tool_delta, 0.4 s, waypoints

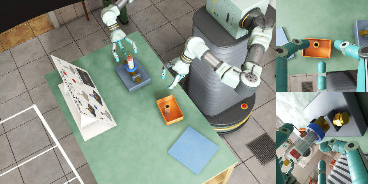R -197 1471 1183, 35 70 -63, 65 31 69, 71, tips 0 -68 147, 3 1 134, -51 30 147. L 38 1351 902, -49 84 -23, -75 -28 61, 55, tips 0 36 146, 31 -18 147, -31 -18 146. Camera 1603, -7 84 53, 100 9 0

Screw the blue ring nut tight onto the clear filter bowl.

R500499509500500500509t500501500i481490479m500500500 L500500500500500500501t500500500i501500500m500500500
